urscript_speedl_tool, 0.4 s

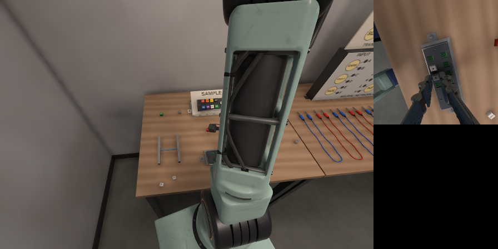R 169 610 343, -1 100 0, -10 0 99, 20. Base. Camera 665, 0 77 64, 100 0 0

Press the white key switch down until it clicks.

speedl(in_tool([0.000, 0.000, 0.001, -0.01, 0.00, 0.00]), a=5)
rq_move(255)
set_base([0.000, 0.000, 0.000])
